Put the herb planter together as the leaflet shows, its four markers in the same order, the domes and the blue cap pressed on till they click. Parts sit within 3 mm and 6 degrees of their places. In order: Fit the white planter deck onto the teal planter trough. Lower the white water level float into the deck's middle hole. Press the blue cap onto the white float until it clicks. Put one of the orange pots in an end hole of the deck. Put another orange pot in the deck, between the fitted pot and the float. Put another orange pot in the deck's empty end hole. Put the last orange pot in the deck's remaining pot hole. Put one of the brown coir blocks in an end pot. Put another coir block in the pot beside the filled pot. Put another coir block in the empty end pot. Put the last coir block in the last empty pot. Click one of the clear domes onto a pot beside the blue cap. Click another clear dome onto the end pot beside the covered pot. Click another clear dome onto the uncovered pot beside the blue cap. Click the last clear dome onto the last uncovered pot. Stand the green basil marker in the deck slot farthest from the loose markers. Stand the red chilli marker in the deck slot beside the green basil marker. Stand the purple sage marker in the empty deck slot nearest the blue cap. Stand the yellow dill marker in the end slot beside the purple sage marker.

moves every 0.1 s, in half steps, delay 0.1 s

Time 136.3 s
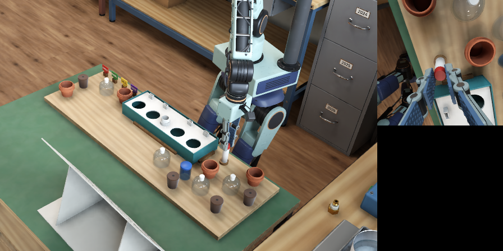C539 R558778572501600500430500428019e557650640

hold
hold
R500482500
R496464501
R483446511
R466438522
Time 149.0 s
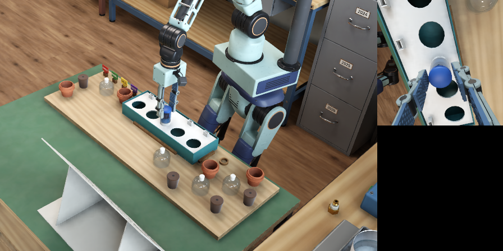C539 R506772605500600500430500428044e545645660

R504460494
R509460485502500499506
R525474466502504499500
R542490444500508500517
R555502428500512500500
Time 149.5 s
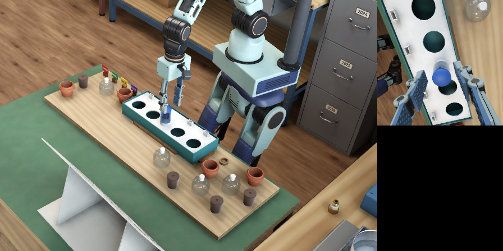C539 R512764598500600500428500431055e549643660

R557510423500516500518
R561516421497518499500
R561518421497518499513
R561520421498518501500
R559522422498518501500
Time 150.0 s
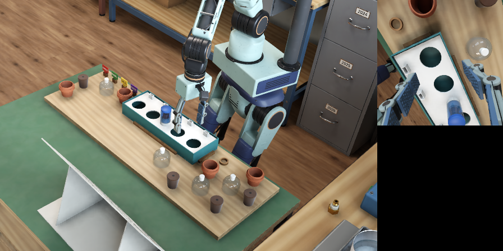C539 R529768577500600500417500444080e550648646

R558526425497518499500
R556528426497518499500
R549530435499514498500
R541530447497508499500
R525528466498504501500
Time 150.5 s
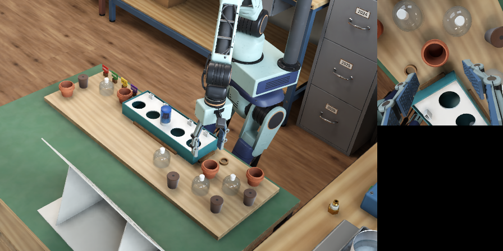C539 R543776558501600500410501456080e553657631

R514522481
hold
R499502498
hold
hold
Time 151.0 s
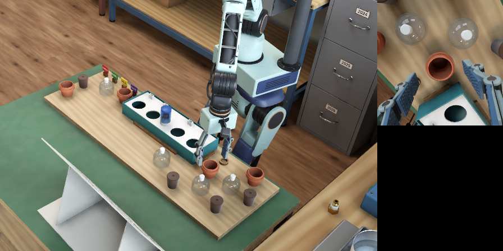C539 R545779556501600500410500456080e554659629

R500518500500500500495
R500534500499500498490
R500534500
R500524500
R501512502
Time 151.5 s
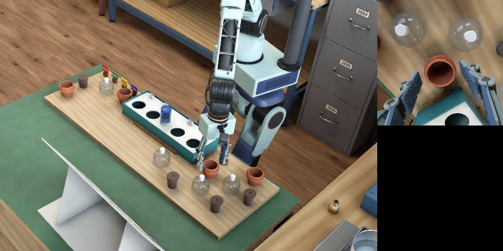C539 R545786556501600500410501456070e552662626

hold
hold
R500500500500500500472
hold
hold
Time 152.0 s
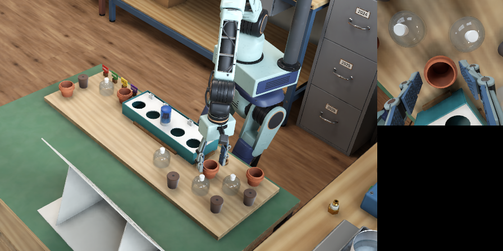C539 R545786556501600499410501456060e552662626

hold
hold
hold
hold
hold
R500486500
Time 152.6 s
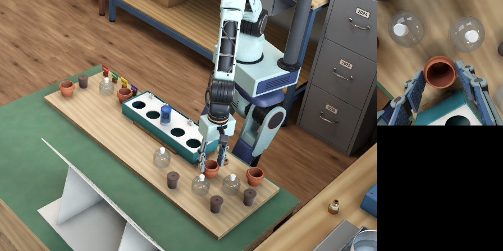C539 R545786556501600499410501456056e552662626

R499470503
R493450509500492500500
R487438522500484500500e509466537
R478436541500478500500e506460552
R470446560500474500500e497458562
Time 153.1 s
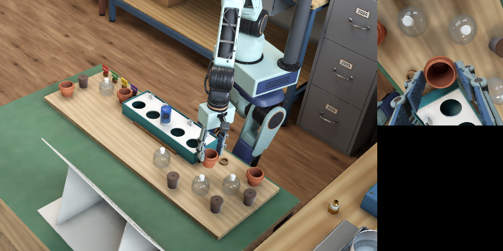C539 R543773561501600499415500447056e554655635

R460466572502472499500
R459486575502474499500
R466504565502478499500
R472514554503484501500
R481520533503490501500
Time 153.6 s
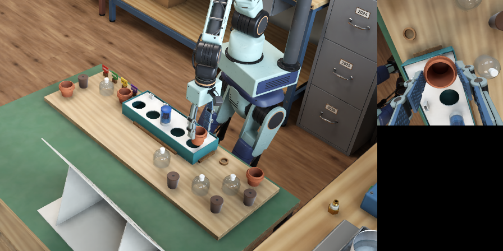C539 R533770579501600499429500430056e551647648

R490520517
R496512506
hold
hold
hold
R500510500
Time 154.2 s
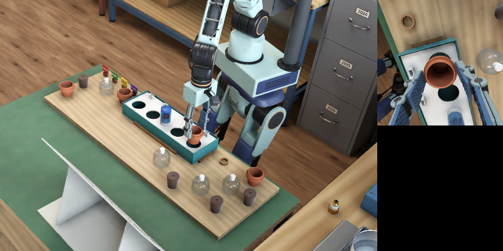C539 R531773581501600500430500428056e550648648

R500520500499500498500
R502530499
R502534499
R502532499
R500526500
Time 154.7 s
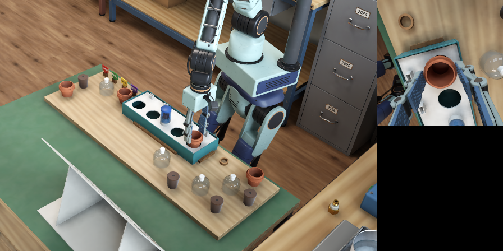C539 R532780581502600500430501428056e548651644

R498516501
R500510500498500501500
hold
hold
hold
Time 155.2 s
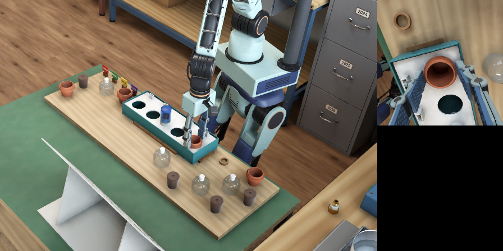C539 R531783581501600499430500428056e547651644

R500502500500500500510
R500502500500500500509
hold
hold
hold
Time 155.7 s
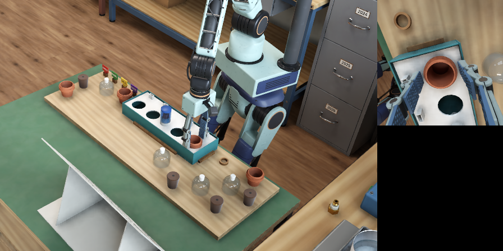C539 R532783581501600499430500428065e547651643

hold
R500484500
R503470497
R519466488
R538470476500498500506
R559478463500494500500
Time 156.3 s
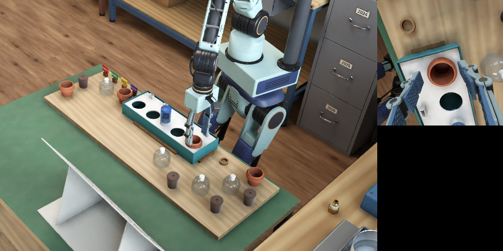C539 R534777580501600499430500428065e549650645

R574486453500492500508
R582490447501490502500
R586494446500490500504
R586498446500490500500
R582502447500490500500
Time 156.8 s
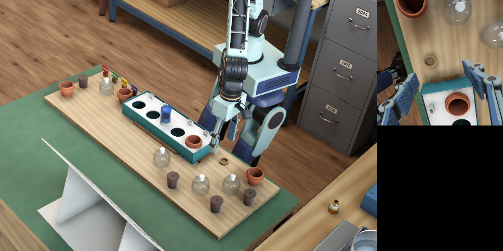C539 R558774565501600500437500422080e557652637

R586506446500490500500
R584510447500490500500
R573514456497492499500
R557516464497496499500
R540518475
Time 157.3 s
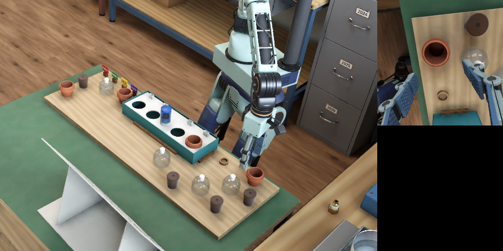C539 R579777552501600500443500418080e564659626

R520518485500498500500
R509512494
hold
hold
hold
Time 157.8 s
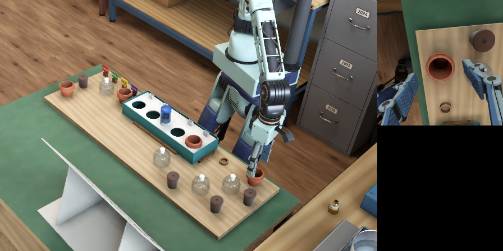C539 R582779551501600500444500417080e566661623

R500518500500500500495
R498534501500500500490
R500534500
R500526500
hold
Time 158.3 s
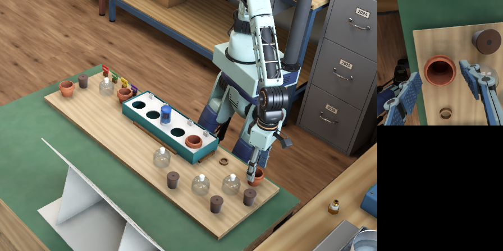C539 R581786551501600500444501417070e565664621

R500504500
hold
R500500500500500500472
hold
hold
hold
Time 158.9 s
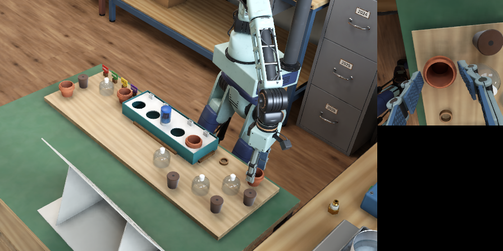C539 R581786551501600500444500417055e565664620

hold
hold
hold
hold
R499482503
R493464505
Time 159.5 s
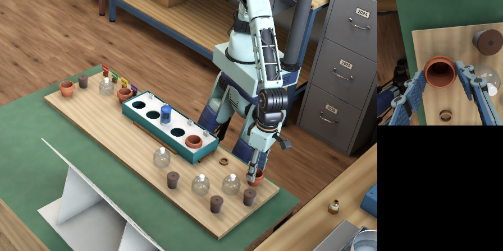C539 R581786551501600500444501417055e565663621

R475446519500502500500
R453440534500504500500
R431444547500506500500
R419456556502508499500
R414468560502508499500
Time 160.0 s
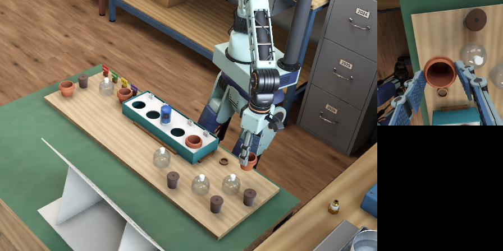C539 R570772559501600499441499419055e560652635

R413474561502508499500
R411482564502508499500
R411488564501508502500
R411492562501508502500
R413496561503506501500
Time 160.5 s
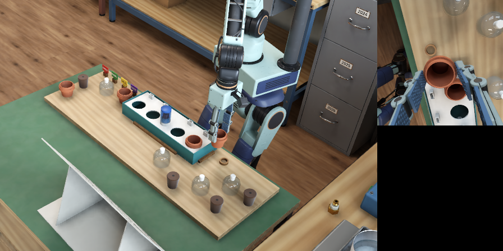C539 R545766576501600498435499424055e555645650

R409504563503508501500
R411510562500508500500
R423514555500506500500
R436520545
R458526530
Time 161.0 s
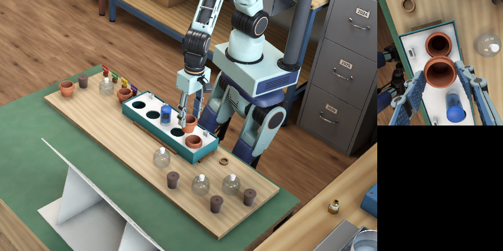C539 R522768592501600499431500428055e549645657

R478524515
R491514506
hold
hold
R502500499
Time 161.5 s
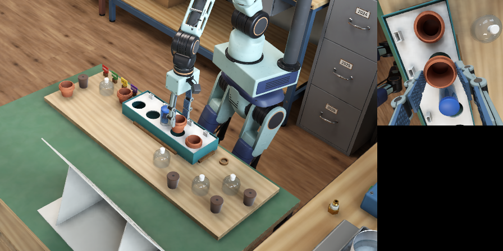C539 R517773595501600499431500428055e547646656

hold
R500500500
R500504500
R500514500
R502526499499500503500
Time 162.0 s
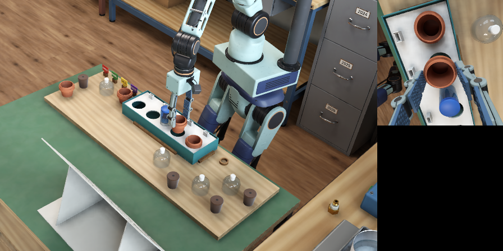C539 R518774595501600499431500428055e547646655

R502534499
R502534499
R500528500
R500520500
R500514500
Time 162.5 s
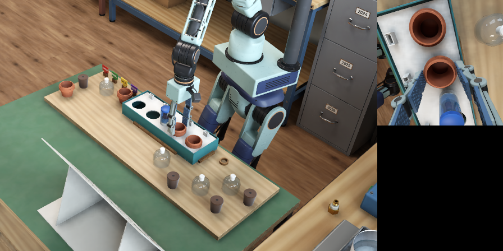C539 R518782595500600499431499428055e544649652

R500506500
hold
hold
R500502500500500500510
hold
hold
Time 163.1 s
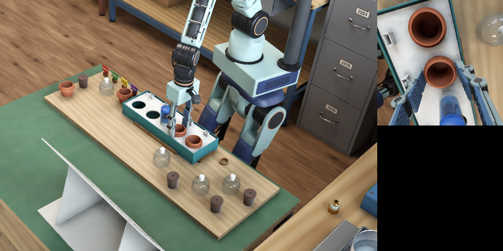C539 R518783595500600499430499428062e544649651

hold
hold
hold
R500482500
R498462501
R484440509
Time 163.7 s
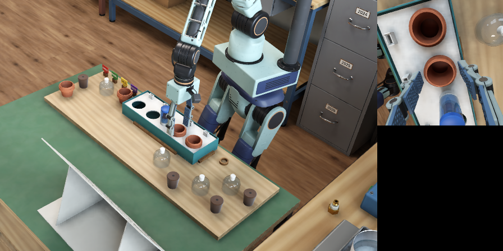C539 R518779595499600498430498428065e545647653

R467430520502500499503
R444434531
R424448541499500498504
R410466549
R405478553
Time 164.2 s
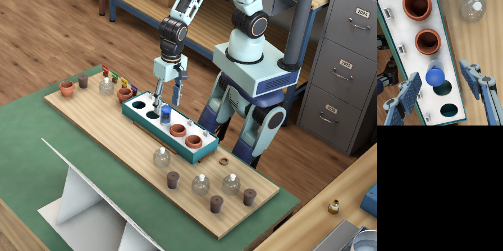C539 R504764602500600498431498428071e547644662

R404488552
R406496551503502501505e467514505
R406500551e462518502
R406504551500500500500e457520506
R407508553e452524509
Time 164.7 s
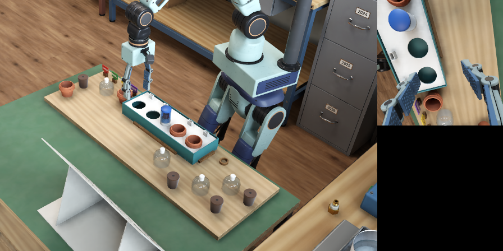C539 R475762618501600499430499428076e535648666

R406510551501500502504
R404512552
R408516550
R406518551
R406520551
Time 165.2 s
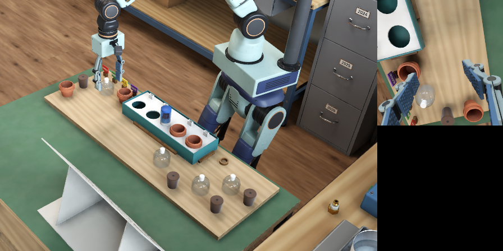C539 R449766632501600499430499428080e520658668

R406522551
R407524548
R409526547
R411528547
R418530544501500502500
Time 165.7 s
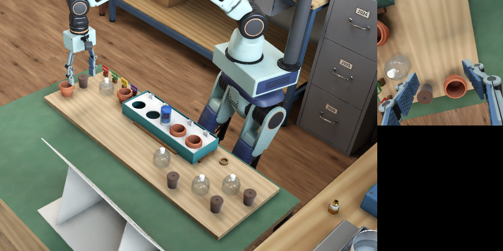C539 R423773646501600499430499428080e503676672

R434530535
R455526522
R473522513
R487512505
hold
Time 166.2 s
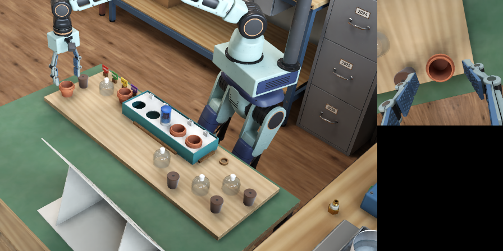C539 R412779651500600499430499428080e495690673

hold
R500500500
R500504500500500500495
R501518502
R501534504500500500491
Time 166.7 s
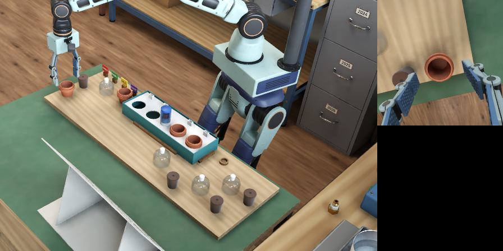C539 R412780651500600499430499428076e496689673

R501536504
R501526502
R500514500
hold
hold
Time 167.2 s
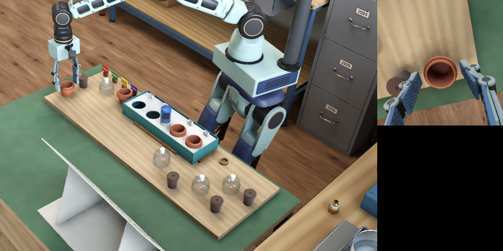C539 R412787652500600499430499428070e494692673

R500498500500498500472
hold
hold
hold
hold
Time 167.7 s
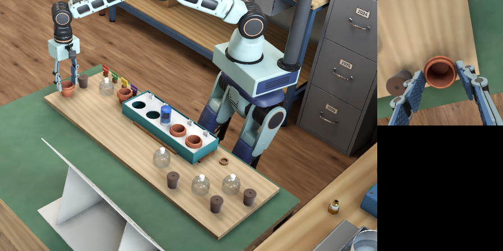C539 R412787652500600499431499428056e495692673

hold
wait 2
R504486499
R511470496
R534458488
R559458481
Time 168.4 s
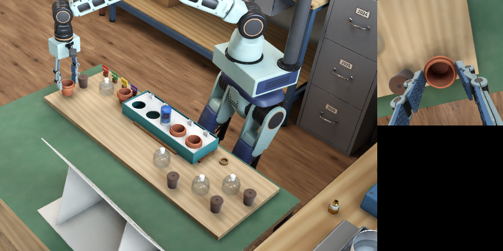C539 R414782651500600499431499428056e497685674

R578460475
R588464471
R593468469
R595474468499502498500
R596480470
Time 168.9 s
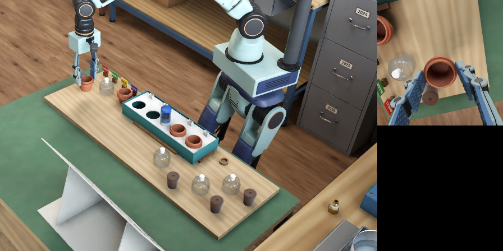C539 R437773644499600499431498428056e514662673

R594482471
R595486468
R595488468
R595494468
R591498470
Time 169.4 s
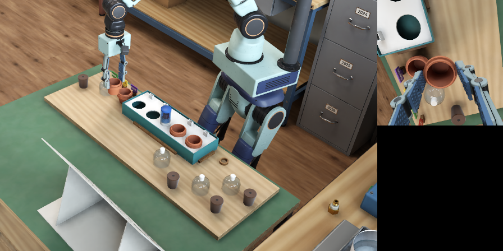C539 R463769635499600499430498428056e530649672

R582506473
R566514478
R542520485
R523520493
R507512497
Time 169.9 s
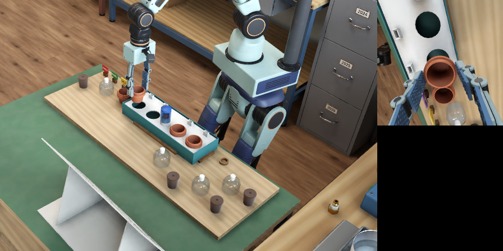C539 R481772630500600499430499428056e537646670

R502504499
hold
hold
R500510500
R499520498
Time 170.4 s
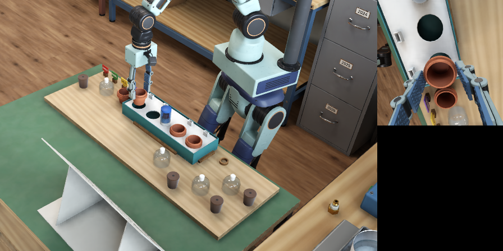C539 R481773629500600499430499428056e536646670

R499530498
R500534500
R501532502
R502526499
R500516500
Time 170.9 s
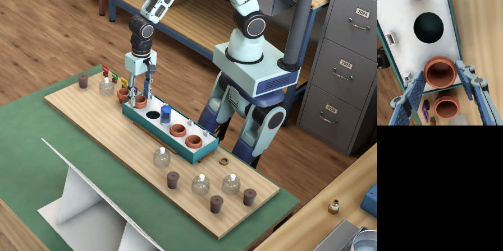C539 R481782629500600499430499428056e532649668

R500510500
hold
hold
R500502500500500500510
R500502500500500500509
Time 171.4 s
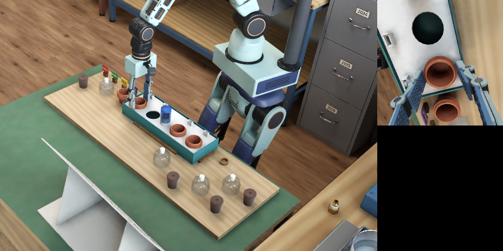C539 R481783629500600499430499428056e531650667

hold
hold
hold
hold
R500484500
R499470503500502500503
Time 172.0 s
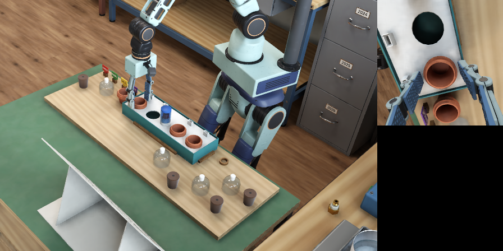C539 R481783629500600499430499428065e532649668

R490470513500510500500
R481478523500522500510
R472486533500536500500
R466492539500548500506
R464496545499554498500
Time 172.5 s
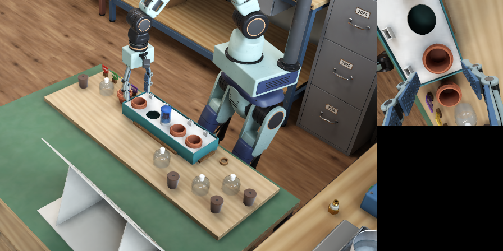C539 R477776635500600499417499444077e533648670

R464502545499556498500
R468506539500548500500
R474508532503540501500
R479512523503526501500
R485516517500514500500
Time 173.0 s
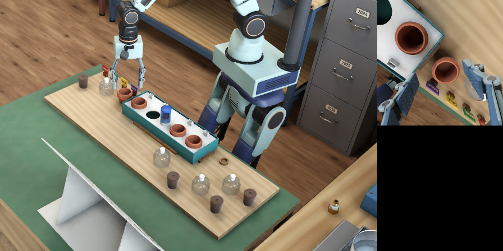C539 R468777645500600499401500486080e530650671

R493512509
hold
R502500499
hold
R500504500500500500495
